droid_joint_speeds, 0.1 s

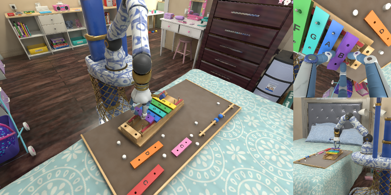R joints -5 38 -30 97 22 49 49, 530 -148 109, 1 -3 -100, 14 -99 4, 33, tips 0 -28 147, 18 14 145, -17 14 145. Torso joints 416. Base. Camera 900 -440 597, -58 51 -64, 65 76 1

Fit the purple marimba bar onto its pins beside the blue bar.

[-0.19, -0.05, -0.10, 0.17, -0.10, -0.27, 0.14, 0.87, 0.000, -0.013, 0.002, 0.010, 0.005, 0.001, 0.000, 0.000, 0.000, 0.000, 0.000, 0.000, 0.00]
